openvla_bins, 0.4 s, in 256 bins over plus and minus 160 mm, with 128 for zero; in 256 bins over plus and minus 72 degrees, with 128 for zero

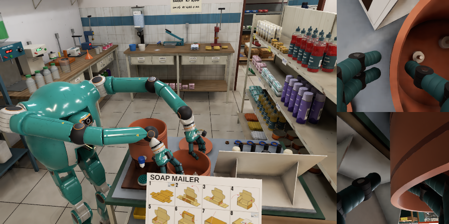R 34 301 1006, 49 87 6, 60 -39 70, 29, tips 0 -24 145, 12 22 146, -12 22 146. L 158 220 1145, 33 92 22, -61 38 -69, 29, tips 0 23 145, 12 -22 147, -12 -23 146. Base. Camera 1666, -4 -88 -47

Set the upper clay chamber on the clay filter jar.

128 128 128 128 128 128 30 128 132 128 128 125 128 128 125 128 128 128 128 128 128 128 29 128 124 128 128 132 128 128 131 128 128 128 128
